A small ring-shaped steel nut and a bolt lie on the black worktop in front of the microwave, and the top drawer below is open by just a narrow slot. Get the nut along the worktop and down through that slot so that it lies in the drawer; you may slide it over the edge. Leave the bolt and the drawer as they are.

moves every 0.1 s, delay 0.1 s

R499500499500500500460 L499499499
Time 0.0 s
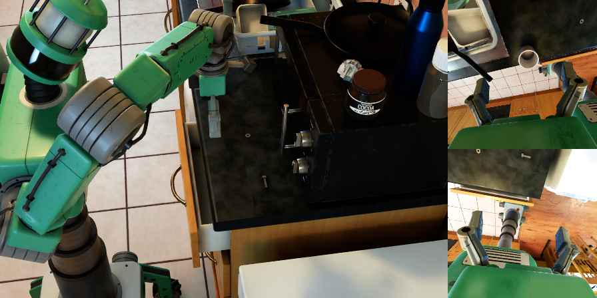C547 R496720485500600500510500400116e455654410 L503721595500600500510500400116e423675624

R502505503500500499460
R505513512500500498460
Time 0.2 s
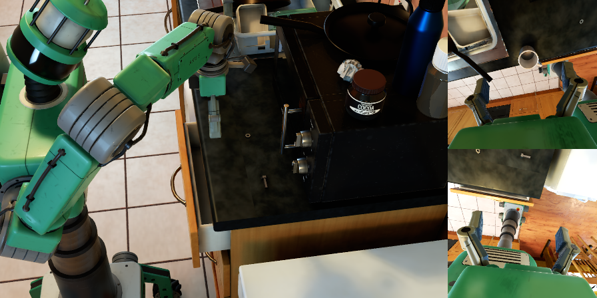C547 R496721485500600500509500400116e455654410 L504721595500600500510500400116e424675624

R510522523501499496500
R514529531501499495460
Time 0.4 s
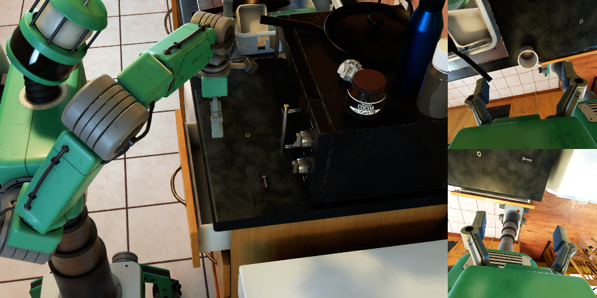C547 R498726490503600500510500401086e457655415 L503721595500600500510500400116e423675624

R516533533501499494460
R516535533501499493460e517517539
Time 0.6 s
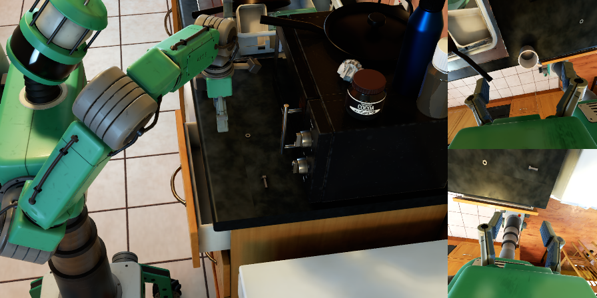C547 R502732498506600500511500401056e459657423 L504721595500600500510500400116e423675624

R516535533502500493460
R516535533502499494468
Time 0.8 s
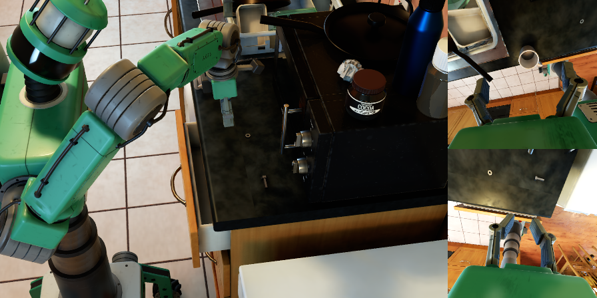C547 R506740505511599501511500401016e462660431 L503721595500600500510500400116e423675624

R516535532501499494500
R516536531501499493500
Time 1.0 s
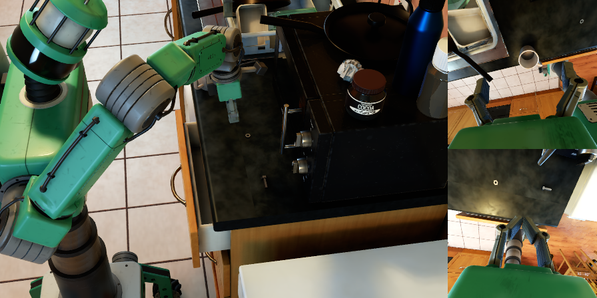C547 R509748512515599501512499401000e465664439 L504721595500600500510500400116e423675624

R516536531502499493500
R516537530502499493500e514533536 L498499498
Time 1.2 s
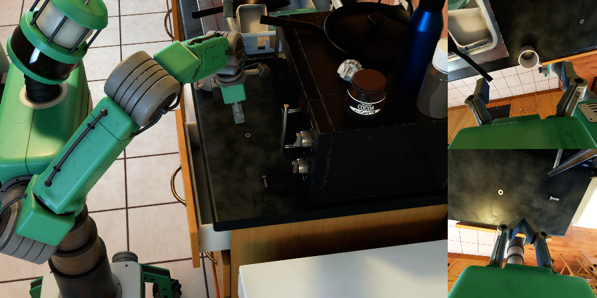C547 R513755519519598502512499401000e466669447 L503721595500600500510500400116e423675624

R516538529502500494500e522542529
R516539528501500495500e527550524
